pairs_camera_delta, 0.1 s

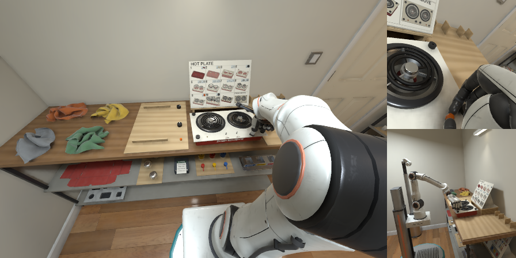R 356 19 750, 0 71 71, 71 -50 50, 1, tips 25 49 155, 26 80 157, 9 62 94, -14 59 84, -31 58 76. Base. Head -5 45. Camera 621, 0 -71 -71

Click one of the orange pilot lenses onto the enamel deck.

position x=+0 y=+2 z=+1 rotation rx=+0.2 ry=+0.1 rz=+0.0 grip=-1 thumb thumb_x=+0 thumb_y=+3 thumb_z=-1 index index_x=+0 index_y=-3 index_z=-1 middle middle_x=+0 middle_y=+0 middle_z=+1 ring ring_x=+0 ring_y=+0 ring_z=+0 little little_x=+1 little_y=+0 little_z=+0 | head pan=+0.0 tilt=-0.2
